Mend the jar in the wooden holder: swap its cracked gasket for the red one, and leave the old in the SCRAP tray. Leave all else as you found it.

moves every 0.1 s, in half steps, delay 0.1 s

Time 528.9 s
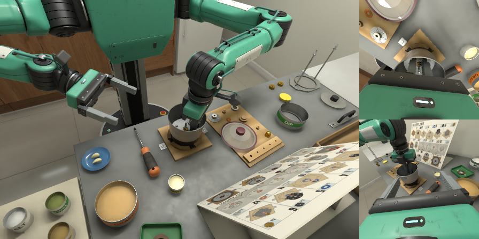C547 R469592342594526478477500403110e327554361 L516622349500600501462500407015e579567418

L500500503500386500500
L500498503500386500500e498496499
L502496501500386500500
L500496503500386500500
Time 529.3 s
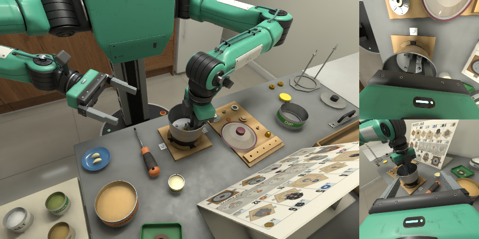C547 R469592342594526478477500403110e327554361 L515622349500600500543501410015e579567418

L502500504500386500500e498494499
L502500504500386500500
L500498503500386500500
L500498503500384500500e497496497
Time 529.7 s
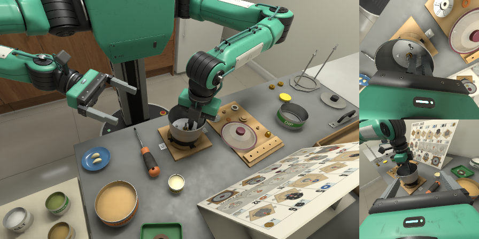C547 R469592342594526478477500403110e327554361 L516622349500600500596500471015e579565418

L502498501500386500500
L502498501500384500500
L500498503500386500500e497494497
L500498503500386500500
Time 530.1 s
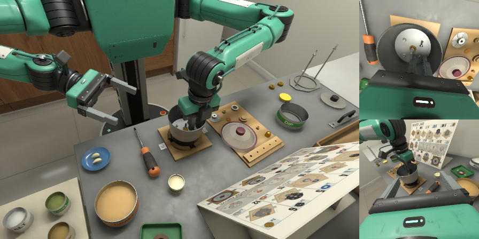C547 R469592342594526478477500403110e327554361 L516622349500600500590500543015e579565418

L500498503498386499500
L500500503500386500500e497494497
L503504503500412500500
L506514502500454500500
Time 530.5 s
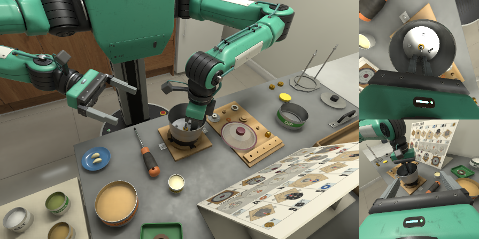C547 R469592342594526478477500403110e327554361 L515622349500600500519500598015e579563418

L506518502
hold
hold
hold
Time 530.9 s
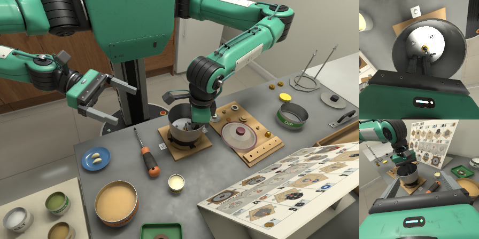C547 R469592342594526478477500403110e327554360 L516625349500600500499500600015e579564418

L500498503500500500485
hold
hold
hold
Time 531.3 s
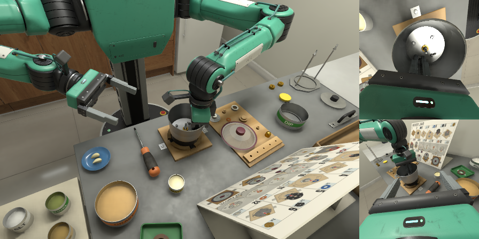C547 R469592342594526478477500403110e327554360 L516625349500600500499500600008e579564418

L500498503499526502500
L500498503499570502500e500504500
L500498503500602500500
L500498503500612500500
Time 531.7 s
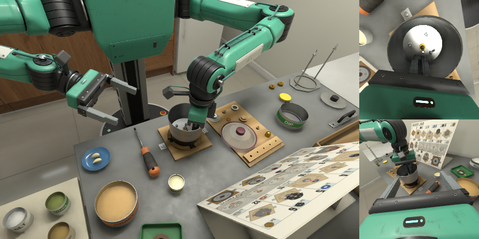C547 R469592342594526478477500403110e327554361 L516625349500600500522500598008e579564419

L500498503500614500500e500504500
L500498503500614500500
L500498503500614500500
L502498504500614500500e502506501
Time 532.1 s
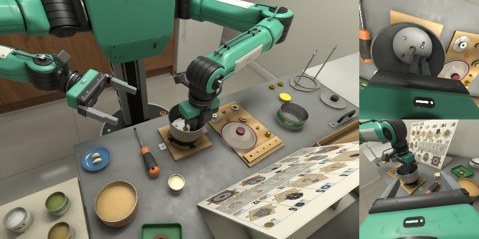C547 R469592342594526478477500403110e327554361 L516625349500600500591500541008e579565418

L502498504500616500500
L502498504500616500500
L502498504502614501500e500504500
L502498504500614500500
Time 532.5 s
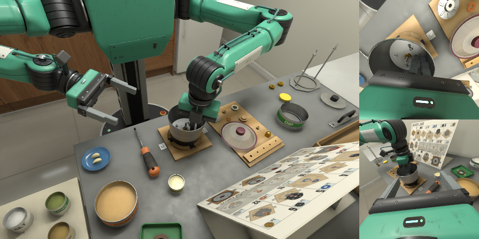C547 R469592342594526478477500403110e327554361 L516625349500600500591500459008e579567418

L502498504500614500500
L502498504500616500500e497506495
L503498503500616500500
L503498503500614500500
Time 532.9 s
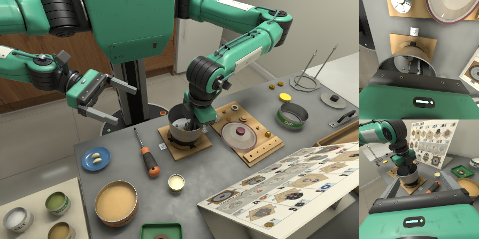C547 R469592342594526478477500403110e327554361 L516625349500600500531500405008e579568418

L503498503500614500500e497502497
L503498503500614500500
L503498503498588499510
L503498503498544499507
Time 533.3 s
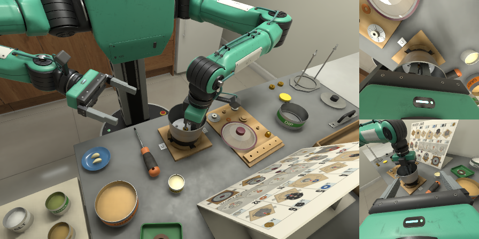C547 R469592342594526478477500403110e327555361 L516625349500600501451500413008e579568418

L500498503500512500500
hold
L499492502500500500500
L497482503
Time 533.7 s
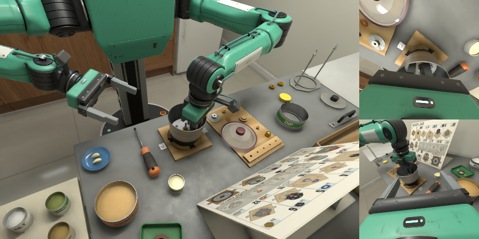C547 R469592342594526478477500403110e327554361 L516625349500600500442500418015e579569418

L496478505500474500500
L499486504500430500500e497488497
L500496503500398500500e497490497
L502500501500388500500
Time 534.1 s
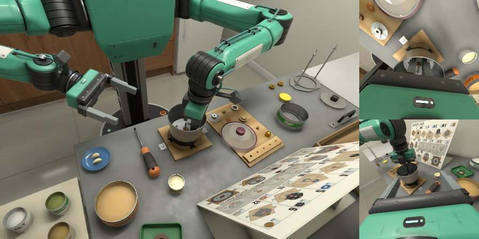C547 R469592342594526478477500403110e327554361 L516622349500600501471500404015e579567418

L500500503500386500500
L500498503500386500500e497494497
L500498503500386500500
L500498503500384500500
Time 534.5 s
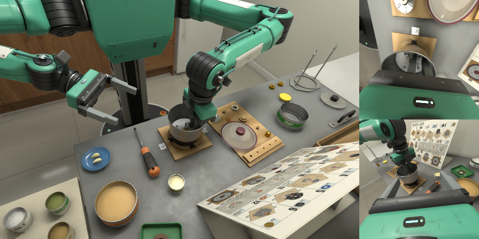C547 R469592342594526478477500403110e327554361 L516622349500600500551500414015e579566418

L500498503500384500500e497494497
L503498503500386500500
L502498501500386500500
L500498503500386500500e497496497
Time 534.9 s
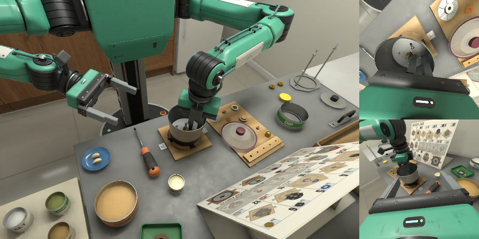C547 R469592342594526478477500403110e327554361 L516622349500600500598500481015e579564418

L500498503500386500500
L500498503498386499500e497492497
L502500504500386500500
L500498503500386500500e497492497
